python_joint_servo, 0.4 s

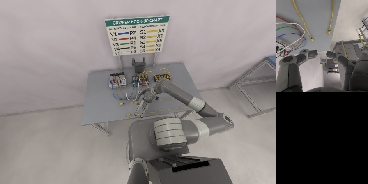R joints 93 110 79 142 121 -80 78, 362 98 1002, -1 68 -73, -99 12 12, 25, tips 0 -25 158, 30 125 157, 0 23 160, -30 125 157. Torso joints 909. Base. Camera 7 146 1762, 51 -8 -86, -15 -99 0
arm.servo_j([1.618, 1.927, 1.385, 2.475, 2.113, -1.396, 1.364])
arm.gripper.move(0.025)
arm.move_thumb(0.000, -0.025, 0.158)
arm.move_index(0.030, 0.125, 0.157)
arm.move_middle(0.000, 0.023, 0.160)
arm.move_ring(-0.030, 0.125, 0.157)
torso.move(0.909)
base.move(0.000, 0.000, 0.000)

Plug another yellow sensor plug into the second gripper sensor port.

arm.servo_j([1.548, 1.939, 1.184, 2.507, 1.883, -1.242, 1.367])
arm.move_ring(-0.030, 0.124, 0.157)
